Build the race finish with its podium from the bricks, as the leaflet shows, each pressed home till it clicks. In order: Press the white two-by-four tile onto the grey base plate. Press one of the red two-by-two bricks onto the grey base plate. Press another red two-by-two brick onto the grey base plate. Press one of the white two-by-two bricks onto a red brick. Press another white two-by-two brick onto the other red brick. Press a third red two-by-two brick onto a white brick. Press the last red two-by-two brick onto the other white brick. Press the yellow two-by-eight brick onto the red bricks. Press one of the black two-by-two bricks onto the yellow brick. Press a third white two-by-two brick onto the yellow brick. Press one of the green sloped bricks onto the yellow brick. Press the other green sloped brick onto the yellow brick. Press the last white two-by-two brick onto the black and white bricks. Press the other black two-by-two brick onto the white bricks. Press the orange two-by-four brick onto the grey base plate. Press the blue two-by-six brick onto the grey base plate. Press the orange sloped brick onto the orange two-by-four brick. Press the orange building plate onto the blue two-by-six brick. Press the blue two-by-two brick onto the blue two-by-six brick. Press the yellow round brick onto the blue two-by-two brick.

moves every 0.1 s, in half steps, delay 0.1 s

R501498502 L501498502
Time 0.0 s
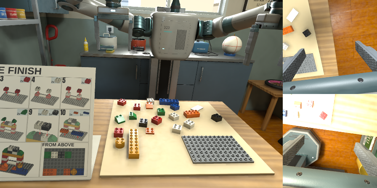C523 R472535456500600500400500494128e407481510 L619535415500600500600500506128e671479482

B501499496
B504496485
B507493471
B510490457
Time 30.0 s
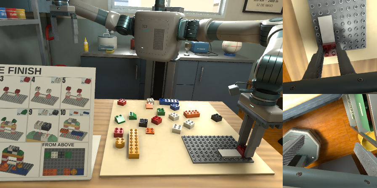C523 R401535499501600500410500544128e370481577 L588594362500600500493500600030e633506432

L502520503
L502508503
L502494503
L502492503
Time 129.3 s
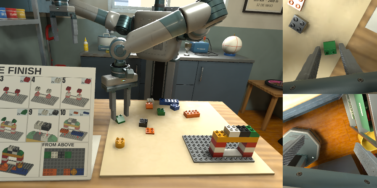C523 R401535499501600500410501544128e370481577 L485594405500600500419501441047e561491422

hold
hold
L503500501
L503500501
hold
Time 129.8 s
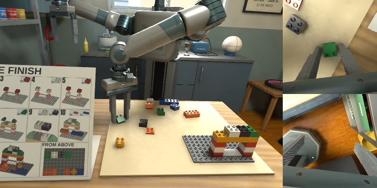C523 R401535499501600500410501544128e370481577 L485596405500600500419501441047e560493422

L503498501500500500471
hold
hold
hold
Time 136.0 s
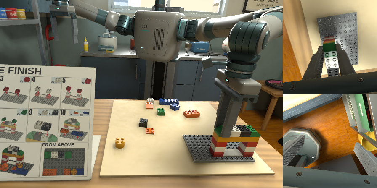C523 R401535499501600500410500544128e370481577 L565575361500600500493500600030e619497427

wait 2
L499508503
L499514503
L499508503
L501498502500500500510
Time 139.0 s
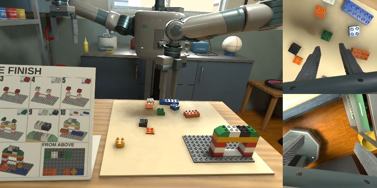C523 R401535499501600500410500544128e370481577 L532576424500600499583500556047e614491426

L448532605503548501500
L454532596501544502500
L461532582501538502500
L468532567501532502500
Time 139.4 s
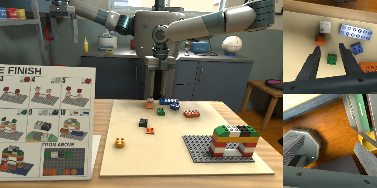C523 R401535499501600500410500544128e370481577 L523582441500600500595500531047e602492423

L477532549501522502500
L487530531500514500500e464514493
L495520518
hold
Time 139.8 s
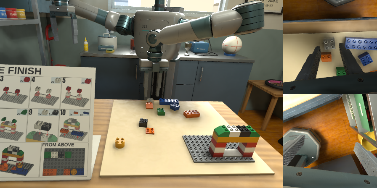C523 R401535499501600500410500544128e370481577 L518587450500600500599500517047e594495421

hold
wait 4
L503500501
L503500498
hold
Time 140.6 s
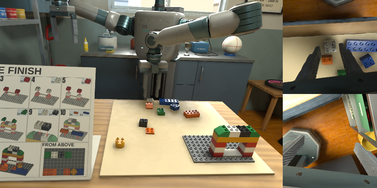C523 R401535499501600500410501544128e370481577 L518589451500600500599500516047e592495421

hold
hold
hold
L501520502
L503540501
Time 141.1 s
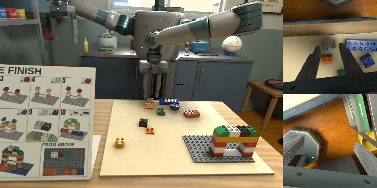C523 R401535499501600500410501544128e370481577 L518589450500600500599500516047e593496421

L503546501501498502500
L503536501
L503520501
hold
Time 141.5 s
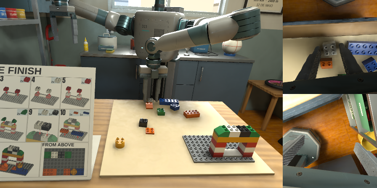C523 R401535499501600500410501544128e370481577 L518595450500600500599500516047e592500420

hold
hold
hold
L501500502500500500471
hold
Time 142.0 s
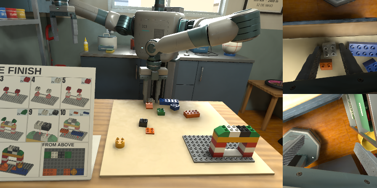C523 R401535499501600500410501544128e370481577 L518596450500600500599500517047e593501420

hold
hold
L503488501
L503472498
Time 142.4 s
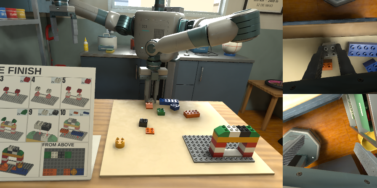C523 R401535499501600500410501544128e370481577 L518596450500600500599500517031e592501420

L509450492500496500500
L517432479500490500500e529454512
L531422460500480500500
L546418440500470500500
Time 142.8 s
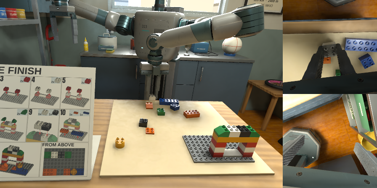C523 R401535499501600500410501544128e370481577 L519589448500600500598500520031e595497421

L560420421500462500500
L570428407500456500500
L576438401499452498500e593480531
L578448397499450498500e586488531
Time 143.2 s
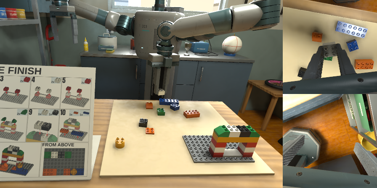C523 R401535499501600500410501544128e370481577 L528576435499600500592500540031e609491425

L577456396499450498500e575494529
L577462396499450498500e567498528
L577468396499450498500e558500526
L578472397499450498500e549502523
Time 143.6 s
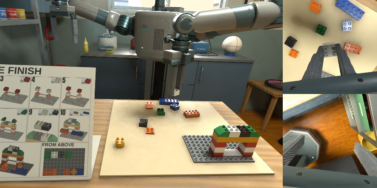C523 R401535499501600500410501544128e370481577 L542569416500600501575500566031e625489431

L580478396499450498500e542506520
L580480396497450499500e536506517
L579484394497450499500e529504514
L577484396497448499500
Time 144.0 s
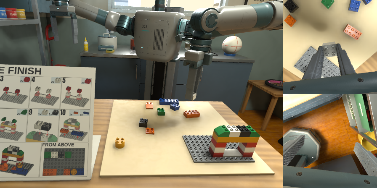C523 R401535499501600500410500544128e370481577 L553566401500600501556500583031e631490434

L577488396499448498500
L577492396499450498500
L576496398499450498500
L575498399497452499500
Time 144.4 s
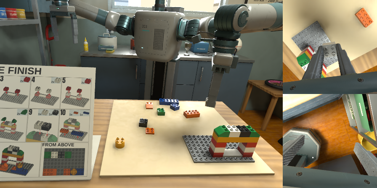C523 R401535499501600500410500544128e370481577 L566564384500600501531499595031e634491435

L570502407497454499500
L564506416497460499500
L553510428497466499500e476502485
L543512442497472499500e478506486
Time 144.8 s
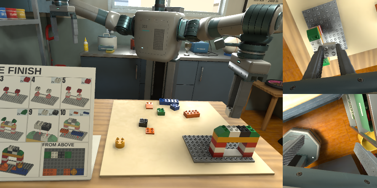C523 R401535498501600500410500544128e370481577 L577565369499600501506499600031e633493434

L532514457499478498500e481508489
L519518475e484508491
L511516488e488508493
L504510495
